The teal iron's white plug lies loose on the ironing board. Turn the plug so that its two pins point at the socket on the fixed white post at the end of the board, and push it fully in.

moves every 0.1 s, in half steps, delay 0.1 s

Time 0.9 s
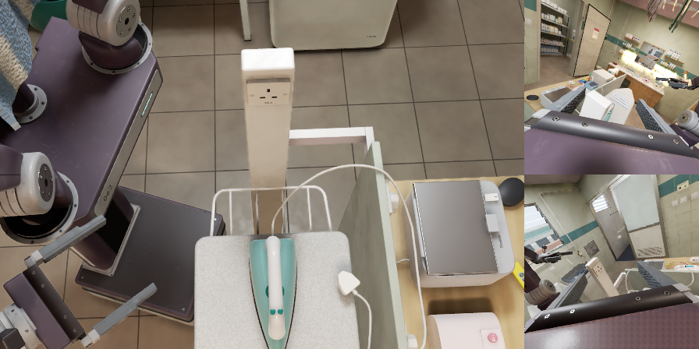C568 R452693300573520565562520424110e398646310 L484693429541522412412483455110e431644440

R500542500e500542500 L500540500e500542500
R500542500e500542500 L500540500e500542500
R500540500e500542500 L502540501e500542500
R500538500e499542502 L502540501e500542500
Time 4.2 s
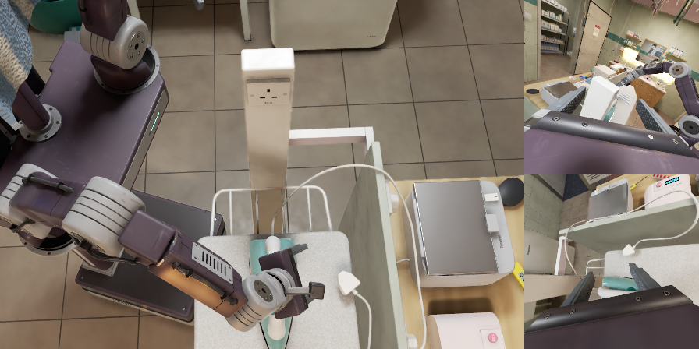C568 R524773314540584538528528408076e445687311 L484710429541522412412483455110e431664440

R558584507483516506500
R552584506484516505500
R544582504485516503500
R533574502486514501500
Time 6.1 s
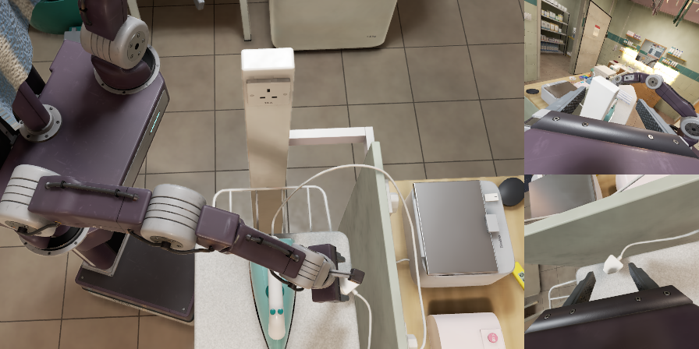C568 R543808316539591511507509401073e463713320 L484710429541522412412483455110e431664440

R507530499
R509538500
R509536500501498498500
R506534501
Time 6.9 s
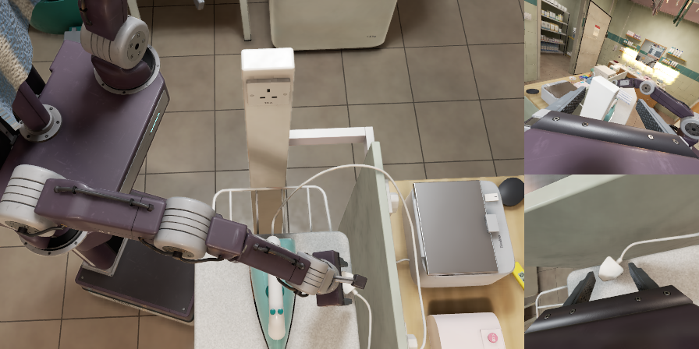C568 R547821317539591512508510401073e466726319 L484710429541522412412483455110e431664440

hold
hold
R498498499500500500460
R498498499500500500460
R498498499500500500460
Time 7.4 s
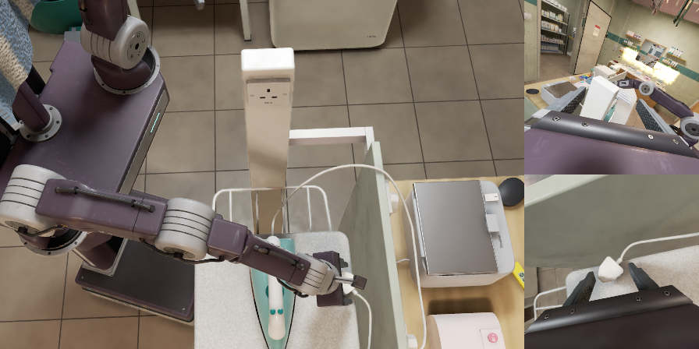C568 R547822317539591512508510401073e466727319 L484710429541522412412483455110e431664440

hold
R497498501500500500490
R497498501501500498490
R498498499501500498490
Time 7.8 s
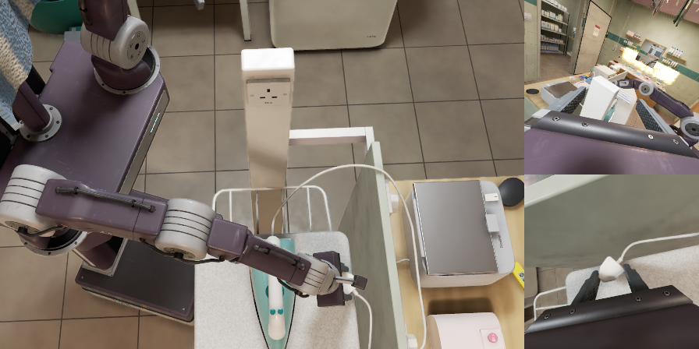C568 R547822317539591512507510401053e466728320 L484710429541522412412483455110e431664440

hold
hold
hold
hold
R495478502506502501500
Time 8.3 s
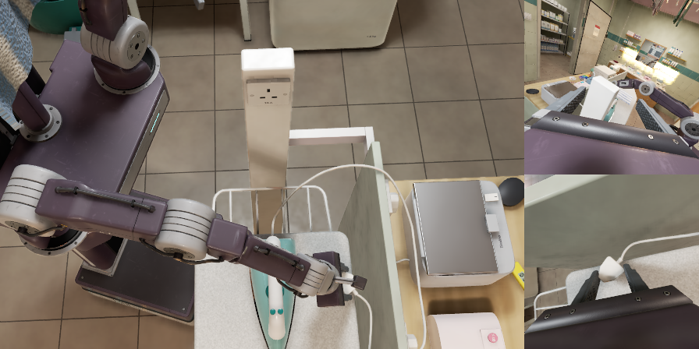C568 R547822317540591513508510401053e466727319 L484710429541522412412483455110e431664440

R491456504512506502500
R486436508518510505500
R480424516524512506500
R473412524527514508500
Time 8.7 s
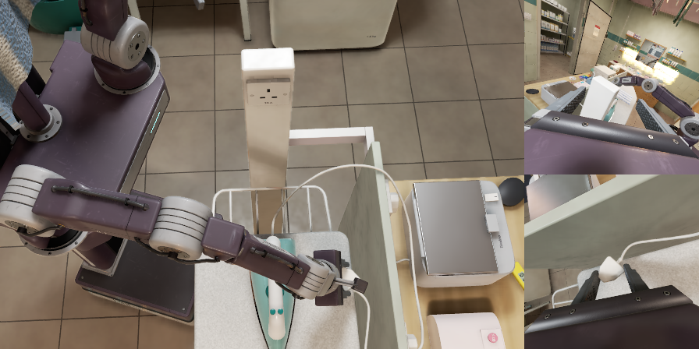C568 R546814318539591518503518402053e465721318 L484710429541522412412483455110e431664440

R467406530532514509500
R461408538535514511500
R456412542537512512500
R454416545537512512500
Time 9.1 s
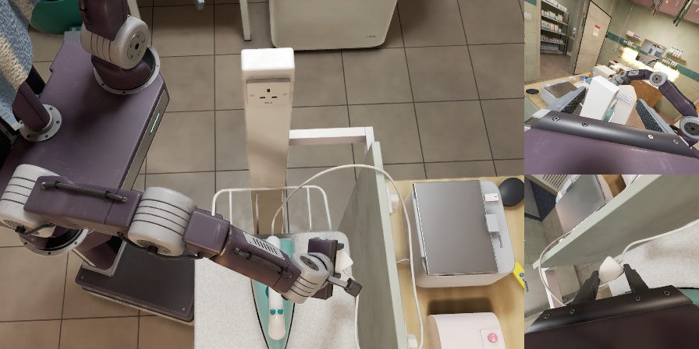C568 R538793325535586536489542410053e460707316 L484710429541522411412483455110e431664440

R453418547537510512500
R451422551536510513500
R450424552536510513500
R451426555536510513500
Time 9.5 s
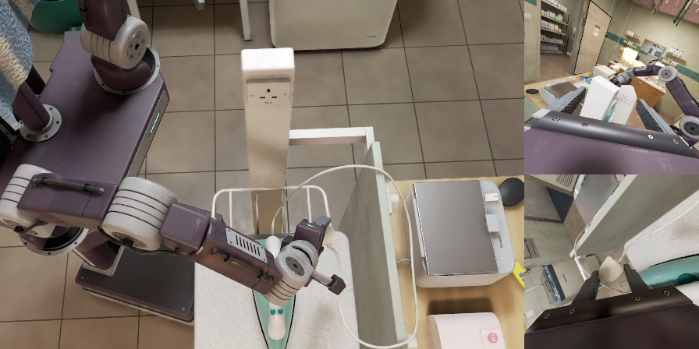C568 R529776335532577554478562425053e454695315 L484710429541522411412483455110e431664440

R450428557536510513500
R449430559536510513500
R451432560536508513500
R452436562536508513500
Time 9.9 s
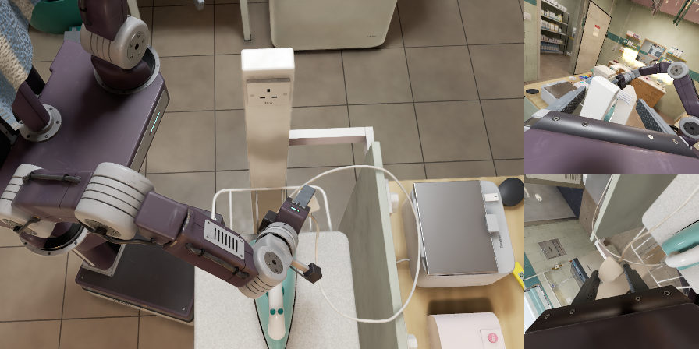C568 R519762348531564570466576445053e447686317 L484710429541522411412483455110e431664440

R453438563536508513500
R454438566538506514500
R456440567538506514500
R462444568535506515500
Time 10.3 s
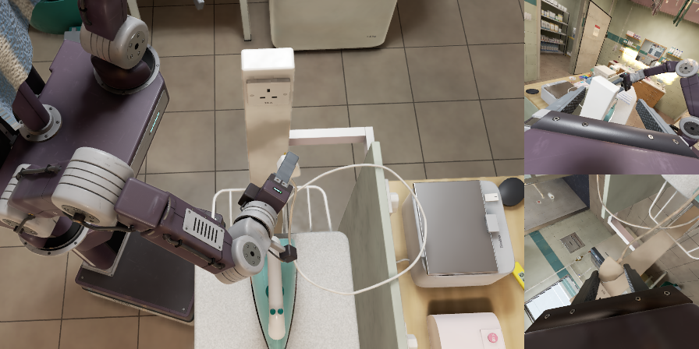C568 R509749362530547583455584469053e441679320 L484710429541522412412483455110e431664440

R467448568533506514500
R472456562528504511500
R480464553525504509500
R485474540518504508500
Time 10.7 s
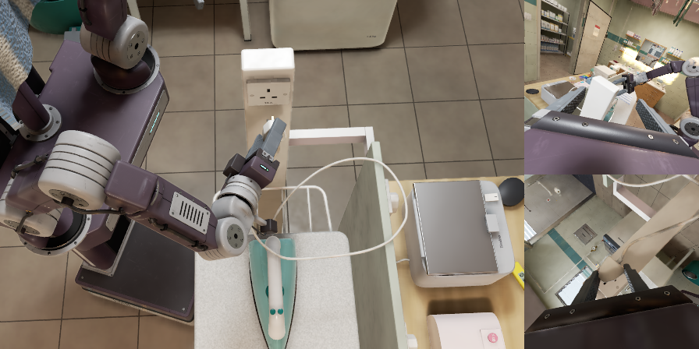C568 R503739376530530590446584490053e437675324 L484710429541522412412483455110e431664440

R490482526513502505500
R494490515507500504500
R497494505503500502500
R497498501
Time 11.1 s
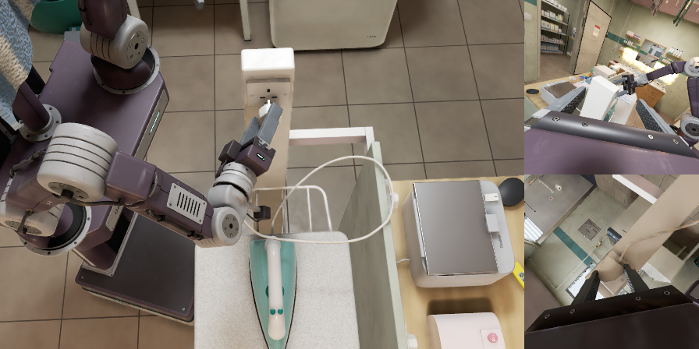C568 R501735381530524592443582497053e436674327 L484710429541522412412483455110e431664440

hold
hold
hold
hold
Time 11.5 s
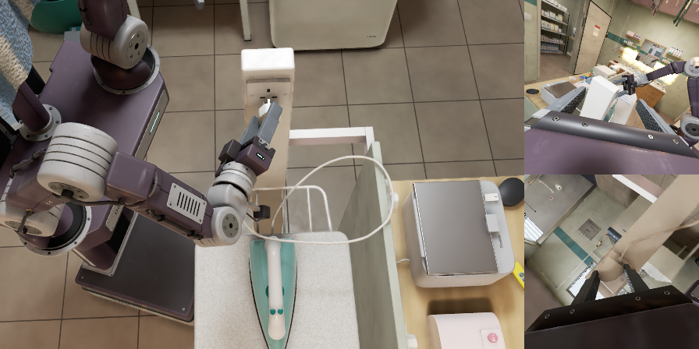C568 R501735381531524592443582498053e436674327 L484710429541522412412483455110e431664440

hold
hold
hold
hold
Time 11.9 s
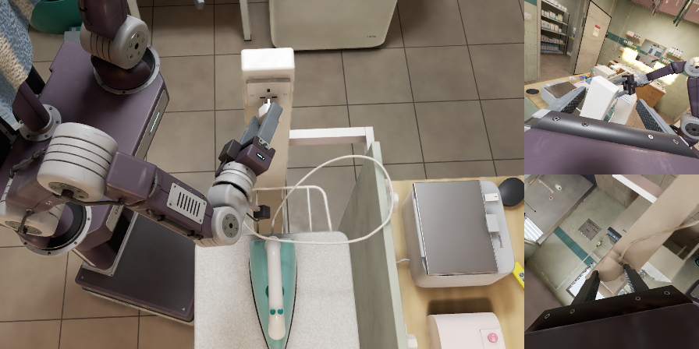C568 R501735381531524592443582498053e436674327 L484710429541522412412483455110e431664440

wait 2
R500498504499502497500
R499500511500504496500
R498500512
R498498512
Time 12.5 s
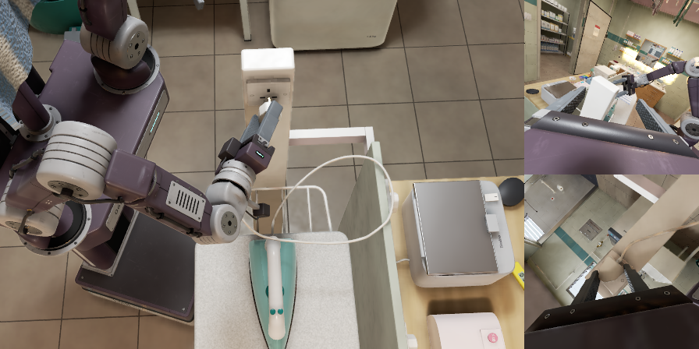C568 R501736383532524592444583498053e436674327 L484710429541522412412483455110e431664440

R498498512
R498498512
R498498512
R497496514
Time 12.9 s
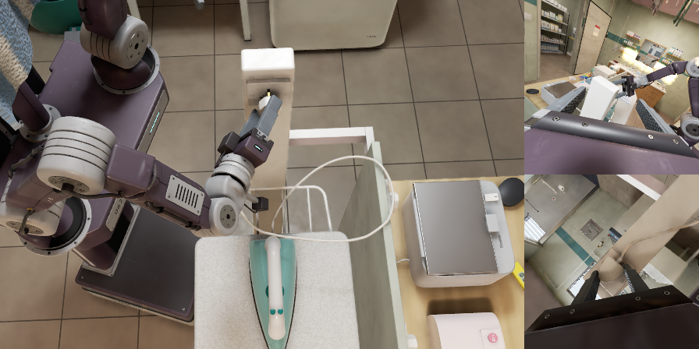C568 R501736386533524592444583499053e435674329 L484710429541522412412483455110e431664440

R497496517
R498496520
R498496524
R498496529
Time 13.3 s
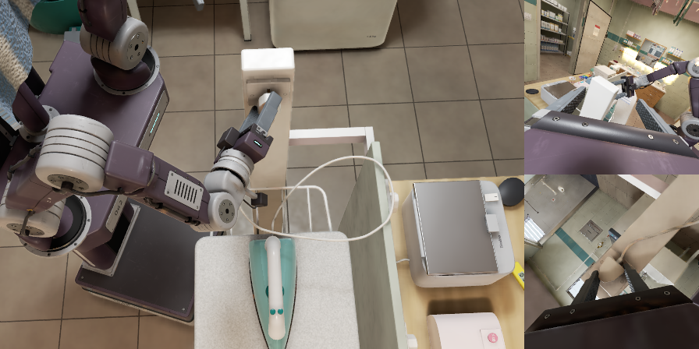C568 R501736388533524591444583498053e435673330 L484710428541522412412483455110e431664440

R498496529
R498496533
R497496535
R498496533
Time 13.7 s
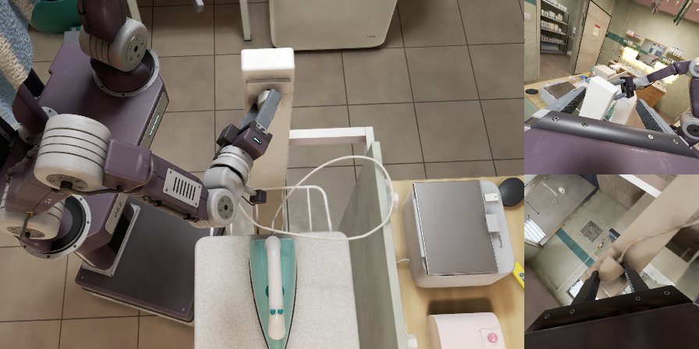C568 R501736389534524591444583499053e434673332 L484710427541522412412483455110e431664440

hold
hold
hold
hold
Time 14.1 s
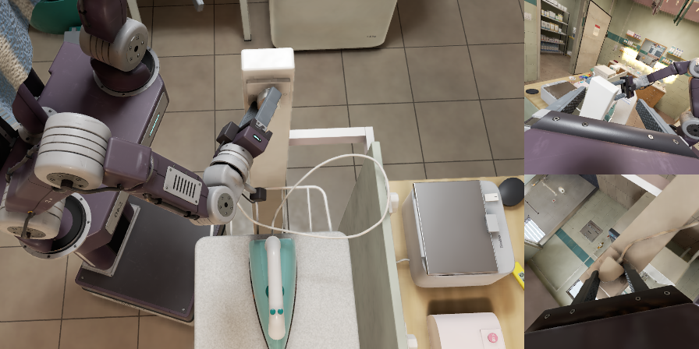C568 R501736390534524591444583499053e434673332 L484710428541522412412483455110e431664440

hold
R499496527
hold
hold
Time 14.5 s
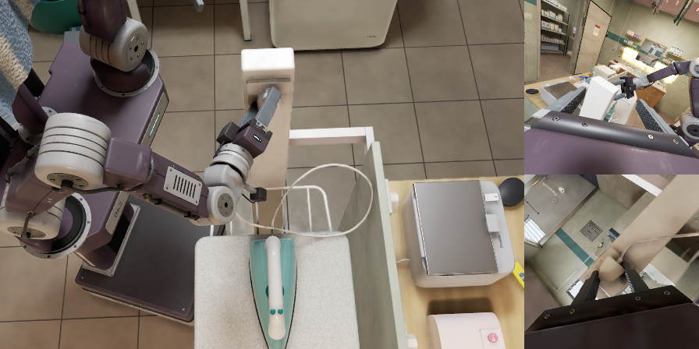C568 R501736390534524591444583499053e434673332 L484710427541522412412483455110e431664440

hold
hold
hold
hold
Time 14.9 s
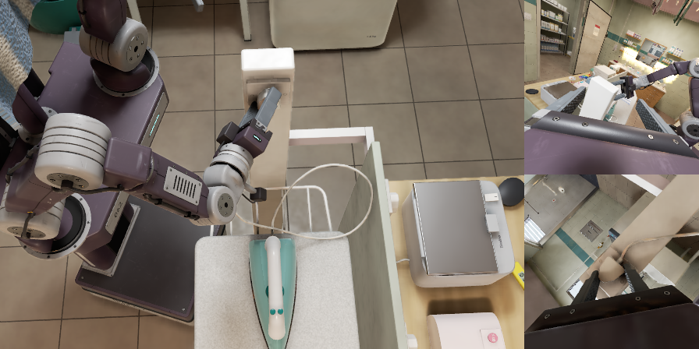C568 R501736390534524591444583499053e434673332 L484710427541522412412483455110e431664440

hold
hold
R499496518
R499496511
R499496502
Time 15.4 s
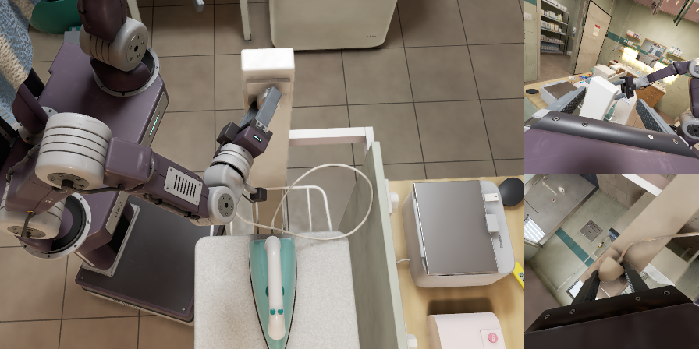C568 R501736390533524591444583499053e434673332 L484710428541522412412483455110e431664440

R499496497
R498496495
L497498498
hold
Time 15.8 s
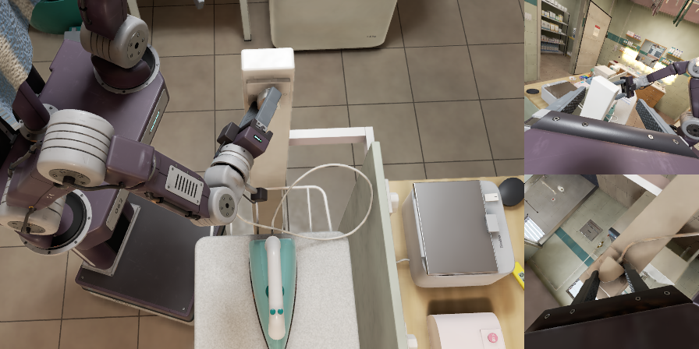C568 R501736390533524591444583499053e435673331 L484710429541522412412483455110e431664440

hold
R498496495501498498521
hold
hold
hold
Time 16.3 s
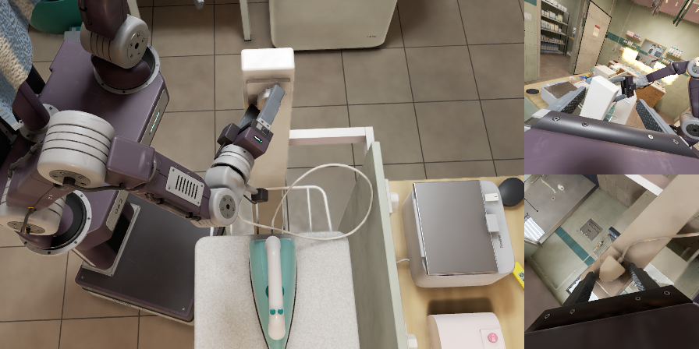C568 R501735389533523592444583499074e435673331 L484710429541522411412483455110e431664440

R499500497 L498500499
R500500484
R500498468
R500492447 L499498497
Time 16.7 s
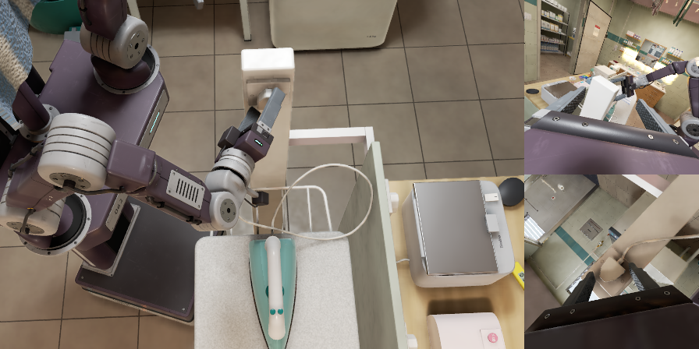C568 R501736387532523592444583498074e435674330 L484710429541522412412483455110e431664440

R500486434
R501478428
R500474429
R501472441
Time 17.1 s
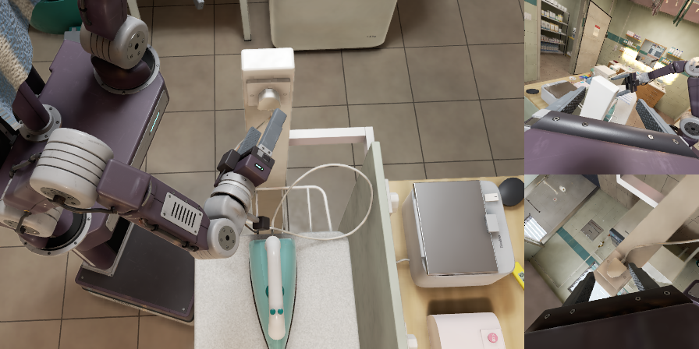C568 R502733375532523592444583498074e434674324 L484710429541522412412483455110e431664440

R501474457
R499482477
hold
hold
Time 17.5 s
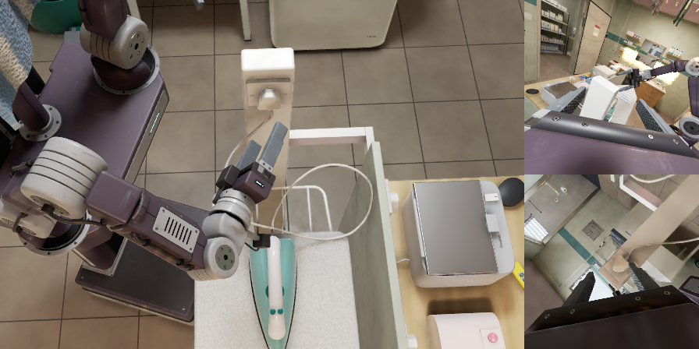C568 R502728366532524592444583498074e433673321 L484710429541522412412483455110e431664440

hold
hold
hold
hold
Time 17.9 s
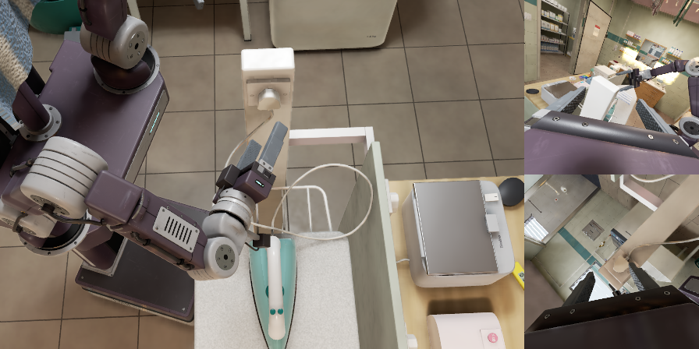C568 R502728366532523592444583498074e433673321 L484710429541522412412483455110e431664440

hold
hold
hold
hold
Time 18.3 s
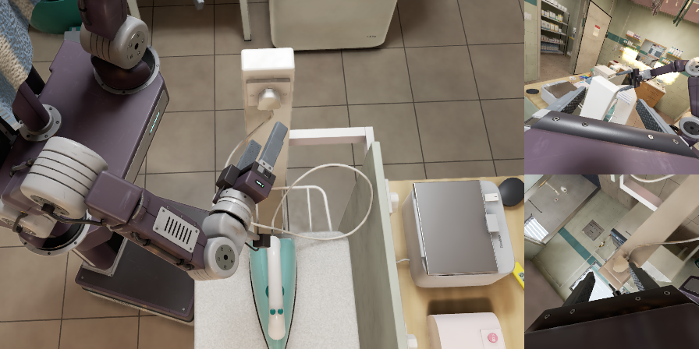C568 R502728366532523592444583498074e433673321 L484710429541522412412483455110e431664440

done
